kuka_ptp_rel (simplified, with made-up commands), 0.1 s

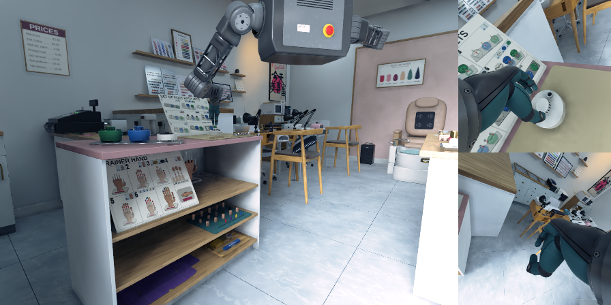R joints 97 70 -74 110 76 -82 40, 544 -333 1260, 1 0 -100, 100 -1 1, 11, tips 17 29 107, 17 65 108, 7 44 74, -10 40 66. L joints 34 30 -38 83 24 -63 31, 643 227 881, -1 1 -100, -100 1 1, 54, tips 15 -12 125, 24 -82 125, 6 -82 125, -10 -40 66. Torso joints 428. Base. Camera -900 531 916, 96 -25 -15, -25 -97 0

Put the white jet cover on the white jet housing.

R: GRIP(10.8)
L: PTP_REL {A1 -0.08, A2 -0.13, A3 -0.07, A4 -0.31, A5 -0.13, A6 0.31, A7 0.01}
L: GRIP(54.3)
